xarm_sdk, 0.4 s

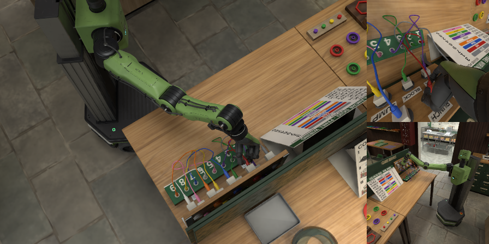R 567 -663 1039, -1 -85 -52, 67 38 -64, 0, tips 21 37 104, 19 56 108, 7 45 63, -10 43 56. Base. Camera 401 -1052 2512, -3 36 -93, 100 -6 -6
arm.set_servo_cartesian([566.6, -662.5, 1038.8, -129.3, 34.7, 154.1])
arm.set_gripper_position(0)
arm.move_thumb(20.6, 37.2, 103.7)
arm.move_index(19.1, 56.3, 107.7)
arm.move_middle(6.6, 45.2, 62.6)
arm.move_ring(-9.9, 43.2, 55.9)
base.move(0.0, 0.0, 0.0)

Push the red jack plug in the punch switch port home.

arm.set_servo_cartesian([569.1, -668.1, 1039.6, -129.8, 35.4, 153.5])
arm.move_thumb(21.0, 53.0, 95.4)
arm.move_index(23.2, 38.1, 95.0)
arm.move_middle(6.6, 45.3, 62.7)
arm.move_ring(-9.9, 42.8, 55.8)
